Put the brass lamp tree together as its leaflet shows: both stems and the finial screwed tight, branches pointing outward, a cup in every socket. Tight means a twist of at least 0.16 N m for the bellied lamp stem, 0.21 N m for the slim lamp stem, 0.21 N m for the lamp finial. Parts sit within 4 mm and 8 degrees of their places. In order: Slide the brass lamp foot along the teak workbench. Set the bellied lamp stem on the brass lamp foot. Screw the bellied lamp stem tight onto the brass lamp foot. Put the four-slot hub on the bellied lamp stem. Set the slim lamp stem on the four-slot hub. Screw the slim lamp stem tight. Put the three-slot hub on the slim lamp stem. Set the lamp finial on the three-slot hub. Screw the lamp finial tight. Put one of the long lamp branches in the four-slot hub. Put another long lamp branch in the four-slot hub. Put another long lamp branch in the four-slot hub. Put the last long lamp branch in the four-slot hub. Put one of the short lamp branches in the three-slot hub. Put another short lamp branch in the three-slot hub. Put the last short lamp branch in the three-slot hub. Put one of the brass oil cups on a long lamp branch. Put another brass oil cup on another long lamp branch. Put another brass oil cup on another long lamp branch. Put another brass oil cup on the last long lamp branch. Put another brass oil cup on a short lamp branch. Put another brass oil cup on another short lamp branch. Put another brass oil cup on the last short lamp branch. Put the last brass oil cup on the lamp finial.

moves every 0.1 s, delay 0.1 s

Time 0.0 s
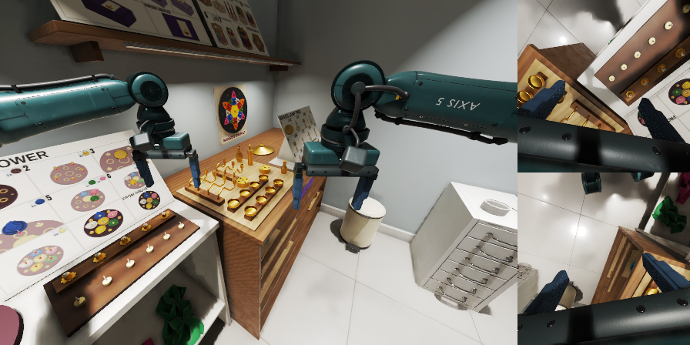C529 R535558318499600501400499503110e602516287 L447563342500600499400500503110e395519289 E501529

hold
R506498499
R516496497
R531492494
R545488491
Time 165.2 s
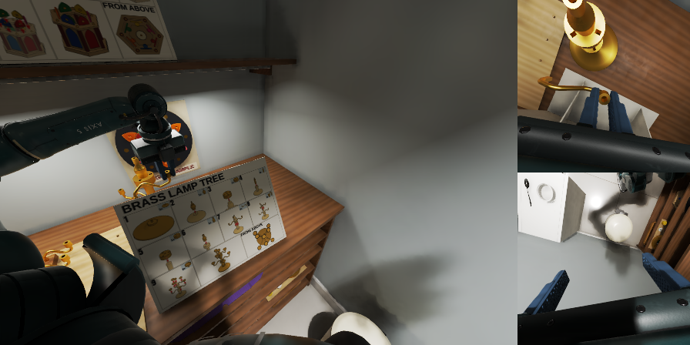C535 R625538257500600500410500543110e625517190 L433578354485598512569502572015e386538299 E525535

hold
hold
L501500512500495500500
L501500527500489500500
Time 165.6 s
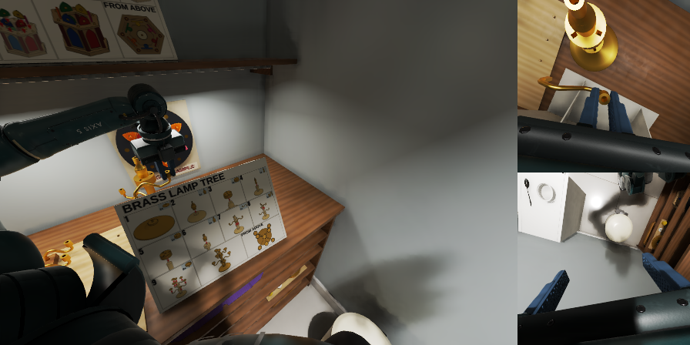C535 R625538257500600500410500543110e625517190 L433578354485598512569502573015e386538299 E525535

L503500545500481500500
L504500556501476501500
L503500561502474501500
L500501559503475501500e543482534
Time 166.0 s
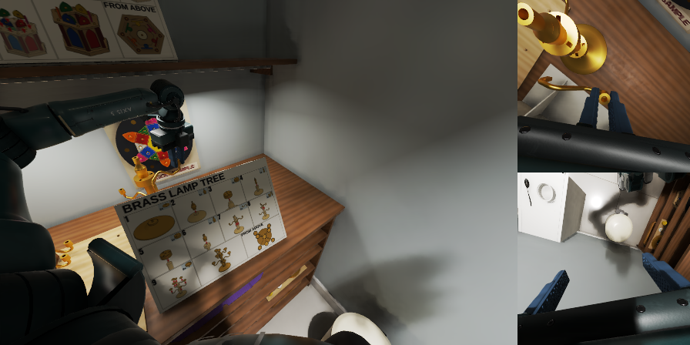C535 R625538257500600500410500543110e625517190 L435578377481598506541502591015e400528313 E525535

L491504547502479501500
L480509533502483501500
L466516514502489501500
L457521500
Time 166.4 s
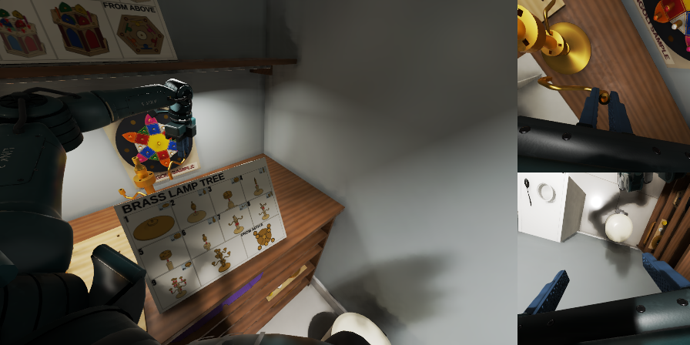C535 R625538257500600500410500543110e625517190 L429581391479598503518501598015e409526320 E525535

L459525492
L469527492500499500500
L484523495
L494518498
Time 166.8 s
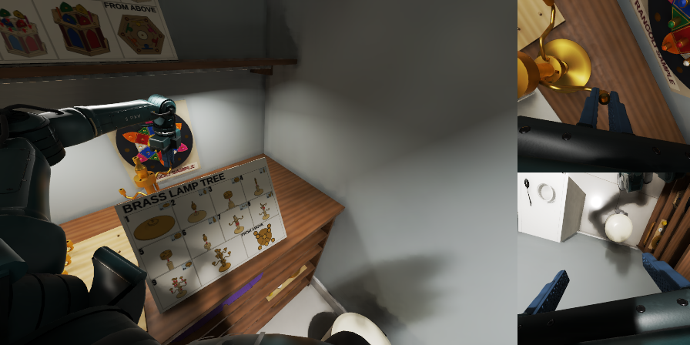C535 R625538257500600500410500543110e625517190 L415592389478598504516500599015e402532316 E525535

L499510500
hold
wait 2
L500501500
L499503500499501501500
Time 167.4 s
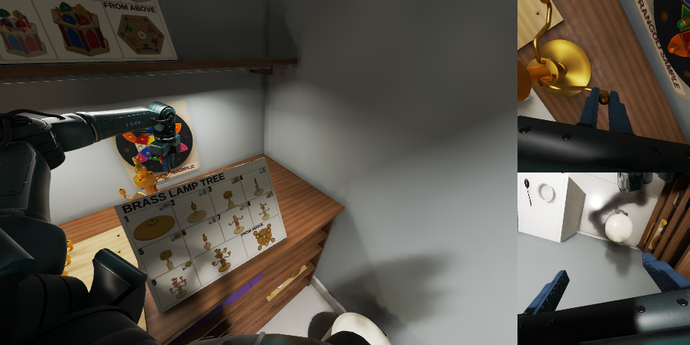C535 R625538257500600500410500543110e625517190 L414595388478597504516500599015e401533316 E525535

L499505501
L500505501
L500505500
L500504500
